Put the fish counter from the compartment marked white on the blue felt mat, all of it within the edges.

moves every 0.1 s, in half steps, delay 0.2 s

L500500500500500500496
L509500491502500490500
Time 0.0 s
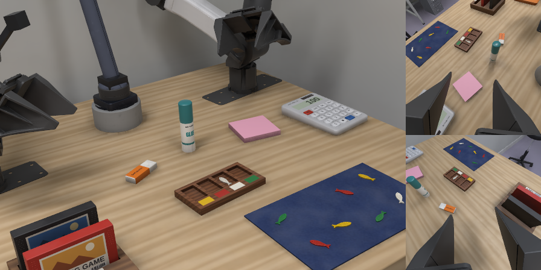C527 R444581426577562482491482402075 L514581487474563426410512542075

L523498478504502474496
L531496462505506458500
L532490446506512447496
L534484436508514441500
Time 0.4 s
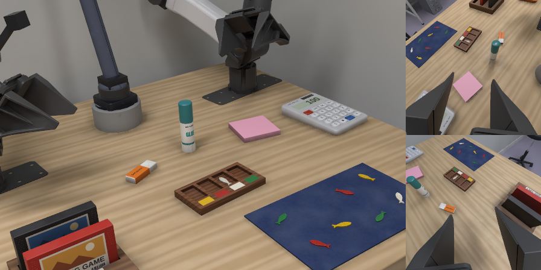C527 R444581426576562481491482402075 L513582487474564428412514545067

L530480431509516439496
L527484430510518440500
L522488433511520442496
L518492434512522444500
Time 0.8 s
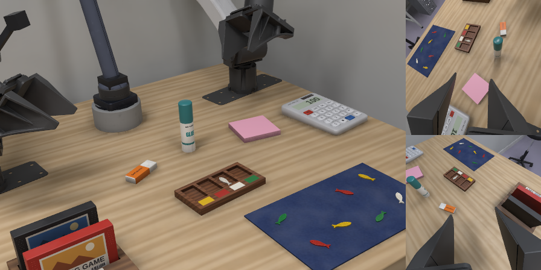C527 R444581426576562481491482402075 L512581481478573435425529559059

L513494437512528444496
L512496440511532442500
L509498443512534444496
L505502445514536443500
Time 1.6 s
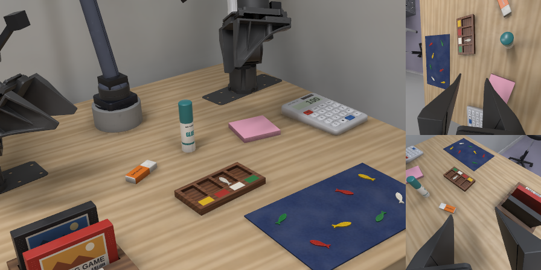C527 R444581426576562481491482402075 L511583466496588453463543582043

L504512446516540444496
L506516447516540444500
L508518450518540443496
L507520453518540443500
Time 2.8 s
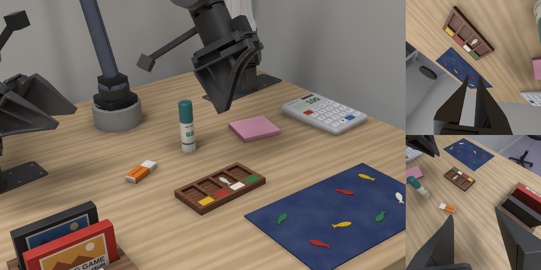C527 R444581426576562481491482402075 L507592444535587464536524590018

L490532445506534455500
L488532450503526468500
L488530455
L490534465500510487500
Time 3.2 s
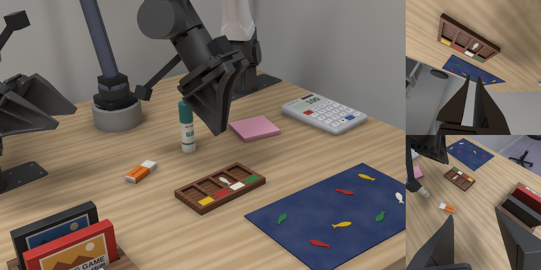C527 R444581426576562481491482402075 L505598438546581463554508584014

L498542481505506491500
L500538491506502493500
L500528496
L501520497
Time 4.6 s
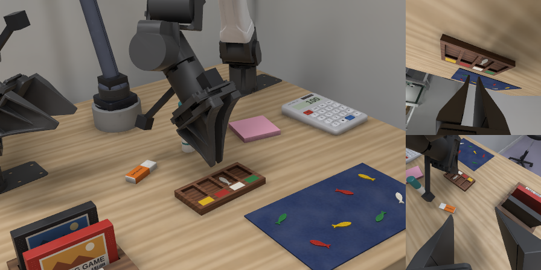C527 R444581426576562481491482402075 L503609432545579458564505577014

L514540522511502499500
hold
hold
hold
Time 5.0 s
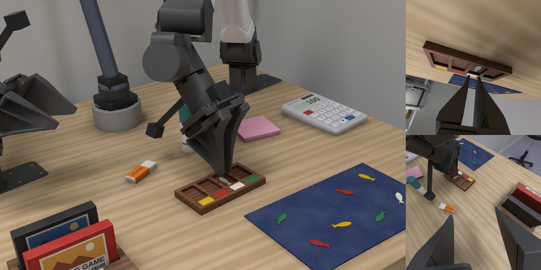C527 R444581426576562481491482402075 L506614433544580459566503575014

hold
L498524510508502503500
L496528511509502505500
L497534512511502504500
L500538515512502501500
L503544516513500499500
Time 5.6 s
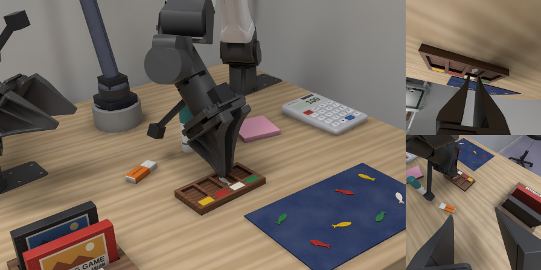C527 R444581426576562481491482402075 L506615434544580459566502575014

L504546518514500498500
hold
hold
L502534514511500499497
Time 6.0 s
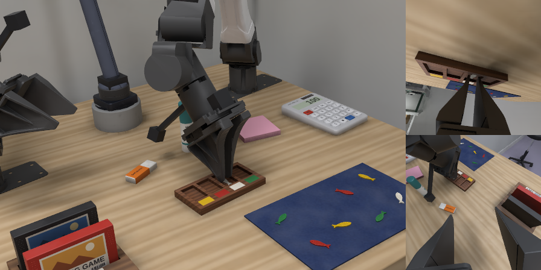C527 R444581426576562481491482402075 L506617434544581461566500575014

hold
hold
L502534514511500499497
hold
L503538516511500499497
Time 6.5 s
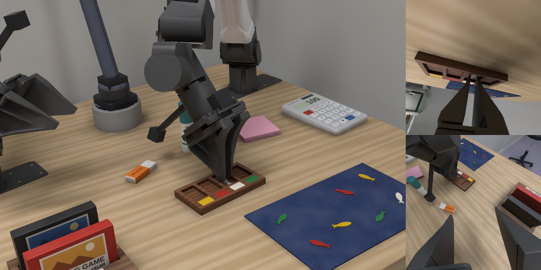C527 R444581426576562481491482402075 L506617434544581461566500575011

hold
hold
hold
hold
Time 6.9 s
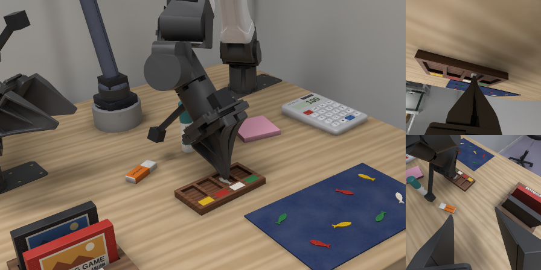C527 R444581426576562481491482402075 L507616434544581461566500575000

L501508511503500503500
L500482504495502502500
L499476498490508502500
L496472491487516501514
L496472491489520501500
L494472487489520501500
L497478493492514502500
L499486503
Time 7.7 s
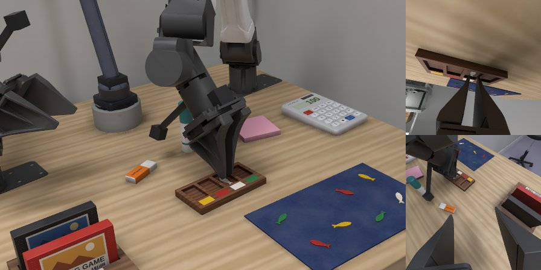C527 R444581426576562481491482402075 L507615435543580458568501573014

L501490506497504503500
hold
hold
hold
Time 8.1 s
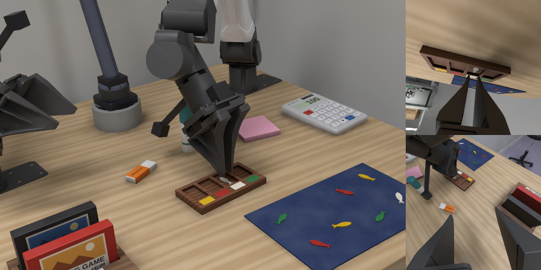C527 R444581426576562481491482402075 L507614434542579455571502570014

L498504501498494505500
L499518503499488507500
L499526503501488506500
L501534506506492504500
L502544510510496502500
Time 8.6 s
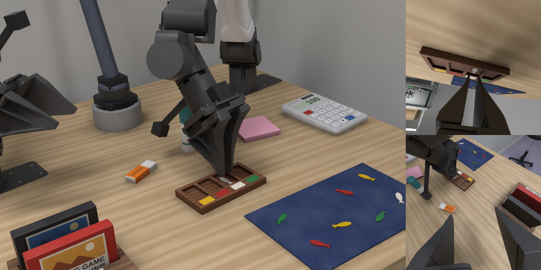C527 R444581426576562481491482402075 L506614434541579455571503571014

L504550514513498500500
L503544512
L502534510
hold
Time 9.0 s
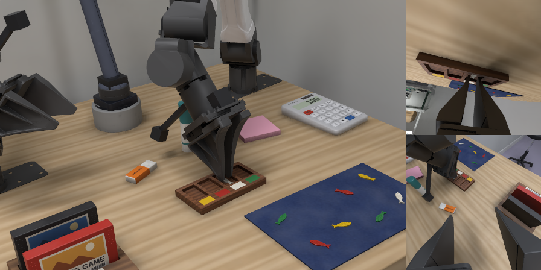C527 R444581426576562481491482402075 L506617435542580457569502572014

hold
L502532510507498501497
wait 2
L502532508507498501497
hold
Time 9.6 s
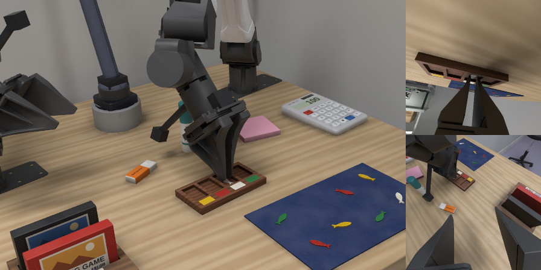C527 R444581426576562481491482402075 L507617435542580457569502572011

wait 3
L500498500497500503500
L501466493492500506500
L510446493495504504500
L520430491501510502500
L545432473506514499500
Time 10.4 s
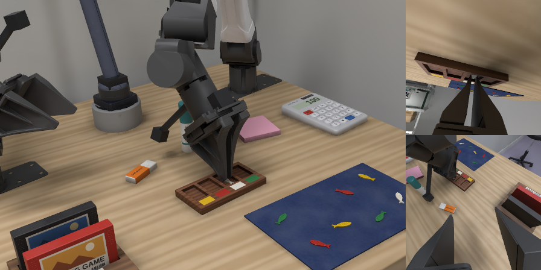C527 R444581426576562481491482402075 L507617434542580457569502572008

L567442445508516498500
L589454422503512501500
L606474410498510501500
L608508413500506500500
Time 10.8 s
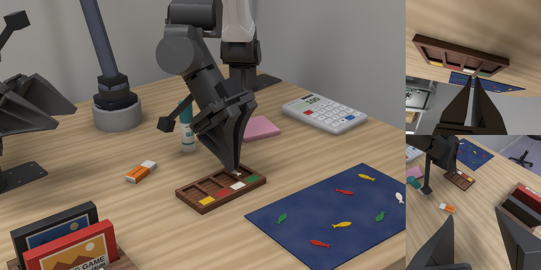C527 R444581426576562481491482402075 L511611432541580457571502571008

L598536422500506500500
L579552433502504499500
L559560442503504501500
L541564455503502501500
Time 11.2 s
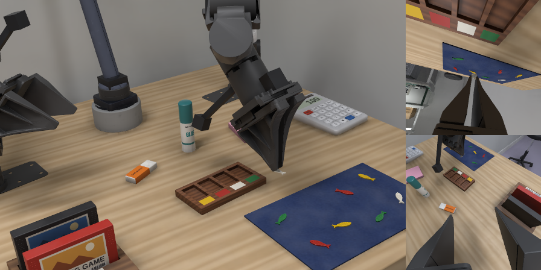C527 R444581426576562481491482402075 L527607421542579456570503571008

L527566468
L516560482501502502500
L509550491501502502500
L505538498503502501500
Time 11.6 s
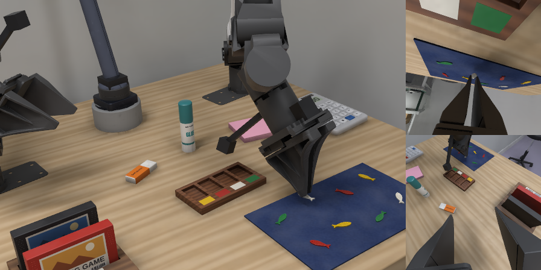C527 R444581426576562481491482402075 L535616416543581459569500572008

hold
hold
hold
L502534510
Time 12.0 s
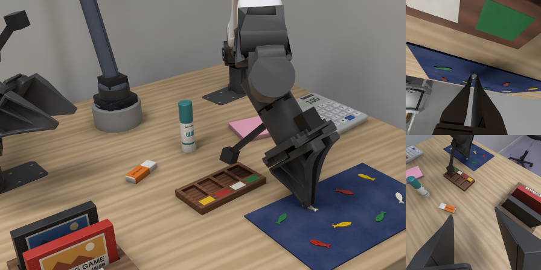C527 R444581426576562481491482402075 L536618414543580458569502572008

L503536512507500501514
hold
hold
L499536507506502504500
L499530507
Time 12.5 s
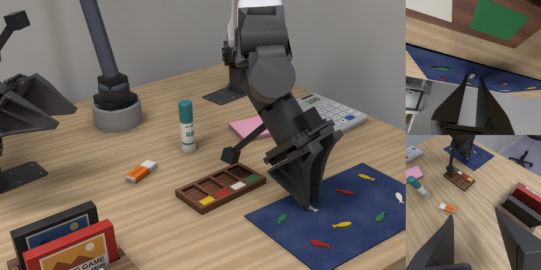C527 R444581426576562481491482402075 L536618414543580458569500572022

L498502501499502503500
L499470498493500503540
L494440511499498503540
L485414525502496504537
L472384535
L462362537
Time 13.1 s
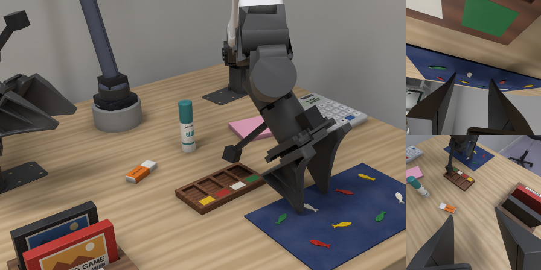C527 R444581426576562481491482402075 L537618415544580459569499572071

L451370531492498502500
L447398529491500500500
L460436527
L479468521499498498500
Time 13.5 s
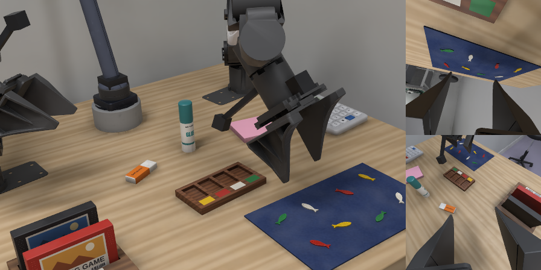C527 R444581426576562481491482402075 L532604419543581459569500572075

L494482516
hold
hold
L503484507
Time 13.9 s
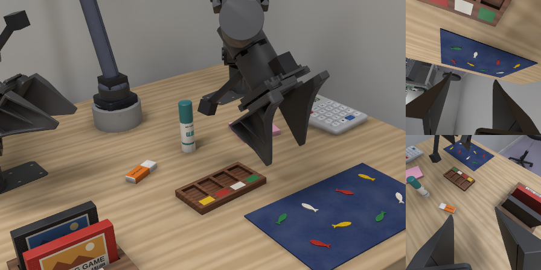C527 R444581426576562481491482402075 L528600421542581459570500572075

hold
hold
hold
hold
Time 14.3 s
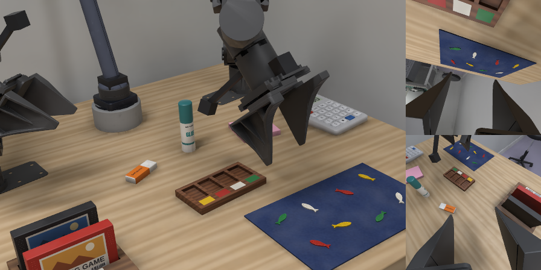C527 R444581426576562481491482402075 L528600422542581459570500572075

hold
hold
hold
hold
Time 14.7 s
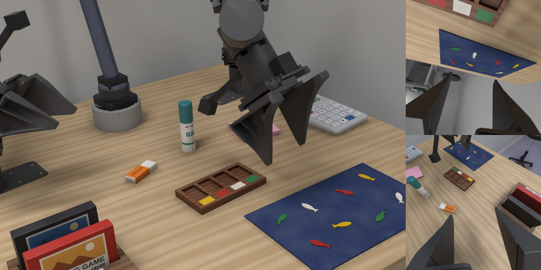C527 R444581426576562481491482402075 L528600422542581459570500572075

done
